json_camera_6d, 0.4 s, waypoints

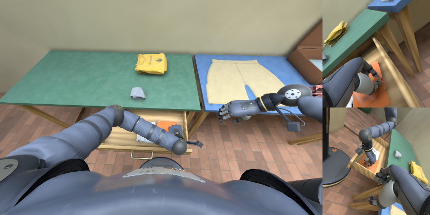R 320 64 513, 1 53 85, -99 -12 8, 44, tips 14 18 124, 21 76 125, 4 76 125, -13 77 122, -28 79 109. L 98 175 694, 0 48 87, -5 87 -48, 0, tips 16 -40 123, 17 -56 124, 7 -45 63, -10 -43 56, -22 -42 51. Base. Head 3 58. Camera 1401, 0 -53 -85
{"right": {"position": [0.320, 0.064, 0.513], "rotation": [-0.139, 0.842, -0.521, -0.990, -0.115, 0.078], "gripper": 0.044, "thumb": [0.014, 0.018, 0.124], "index": [0.021, 0.076, 0.125], "middle": [0.004, 0.076, 0.125], "ring": [-0.013, 0.077, 0.122], "little": [-0.028, 0.079, 0.109]}, "left": {"position": [0.098, 0.175, 0.694], "rotation": [0.999, 0.039, -0.024, -0.046, 0.874, -0.484], "gripper": 0.000, "thumb": [0.016, -0.040, 0.123], "index": [0.017, -0.056, 0.124], "middle": [0.007, -0.045, 0.063], "ring": [-0.010, -0.043, 0.056], "little": [-0.022, -0.042, 0.051]}, "base": [0.000, 0.000, 0.000], "head": [0.052, 1.014]}

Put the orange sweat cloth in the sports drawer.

{"right": {"position": [0.320, 0.064, 0.512], "rotation": [-0.129, 0.840, -0.527, -0.992, -0.111, 0.067], "gripper": 0.044, "thumb": [0.015, 0.017, 0.124], "index": [0.021, 0.076, 0.125], "middle": [0.004, 0.076, 0.125], "ring": [-0.013, 0.077, 0.122], "little": [-0.028, 0.079, 0.109]}, "left": {"position": [0.099, 0.177, 0.699], "rotation": [0.999, 0.039, -0.026, -0.046, 0.864, -0.502], "gripper": 0.000, "thumb": [0.017, -0.051, 0.119], "index": [0.018, -0.045, 0.119], "middle": [0.007, -0.044, 0.064], "ring": [-0.010, -0.043, 0.057], "little": [-0.022, -0.042, 0.051]}, "base": [0.000, 0.000, 0.000], "head": [0.049, 1.014]}
